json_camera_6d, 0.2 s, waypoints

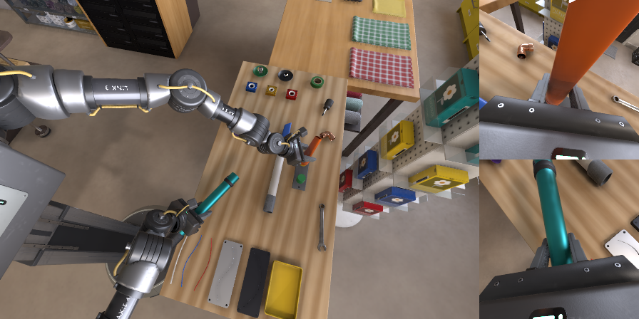R -124 174 757, 47 -3 88, 72 59 -36, 34. L 274 -21 839, 83 15 54, 10 91 -41, 37. Camera 1697, -2 -41 -91
{"right": {"position": [-0.124, 0.174, 0.757], "rotation": [0.509, -0.806, -0.303, 0.720, 0.591, -0.362], "gripper": 0.034}, "left": {"position": [0.274, -0.021, 0.839], "rotation": [0.552, -0.395, -0.734, 0.101, 0.906, -0.412], "gripper": 0.037}}

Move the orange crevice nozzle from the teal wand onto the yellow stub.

{"right": {"position": [-0.124, 0.173, 0.757], "rotation": [0.514, -0.803, -0.300, 0.720, 0.595, -0.357], "gripper": 0.000}, "left": {"position": [0.275, -0.014, 0.855], "rotation": [0.552, -0.387, -0.738, 0.087, 0.908, -0.410], "gripper": 0.000}}
